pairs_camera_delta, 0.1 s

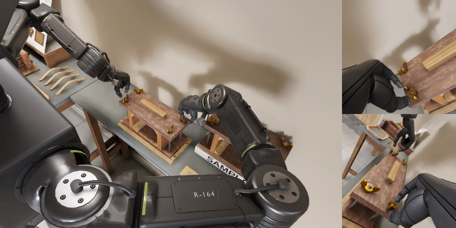R 52 13 778, -11 61 79, -68 -62 38, 11, tips 13 22 104, 13 53 104, 5 36 62, -8 34 55, -18 33 50. L -180 -80 847, -5 71 71, -52 59 -62, 10, tips 13 -23 104, 13 -55 105, 6 -36 62, -8 -33 56, -18 -32 50. Base. Camera 761, 3 -67 -74

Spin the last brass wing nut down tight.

R: position x=-5 y=-11 z=+6 rotation rx=-1.9 ry=-5.6 rz=-10.2 grip=-7 thumb thumb_x=+0 thumb_y=+8 thumb_z=-2 index index_x=+1 index_y=-6 index_z=-2 middle middle_x=-1 middle_y=+0 middle_z=-1 ring ring_x=+0 ring_y=-1 ring_z=-1 little little_x=+1 little_y=+0 little_z=-1 | L: position x=+4 y=+1 z=-1 rotation rx=+2.0 ry=-14.2 rz=-15.4 grip=+1 thumb thumb_x=-1 thumb_y=+1 thumb_z=+0 index index_x=+0 index_y=-2 index_z=+0 middle middle_x=+0 middle_y=+0 middle_z=+1 ring ring_x=-1 ring_y=+0 ring_z=+0 little little_x=+0 little_y=-1 little_z=-1 | base forward=+0 left=+0 turn_left=+0.0
